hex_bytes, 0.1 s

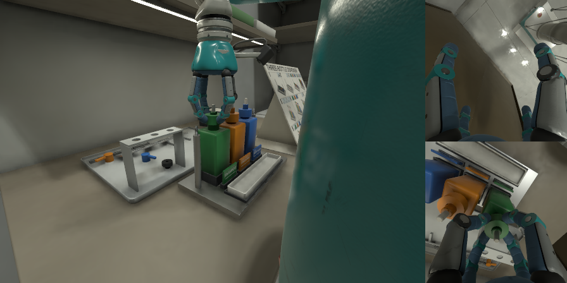R 3 71 338, -1 100 0, -84 -1 -55, 28, tips 0 -19 123, 21 0 123, 0 22 124, -21 0 123. L -444 -54 -292, 0 100 0, 51 0 86, 126, tips 0 73 123, 73 0 123, 0 -73 123, -73 0 123. Base. Head -60 20. Camera 224, 0 35 94, 100 0 0

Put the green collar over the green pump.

8008008008028017F4E488007C581A84780082680D85A8267A680082D800800800800800800000800800800800800800800800800800800800800800800800800
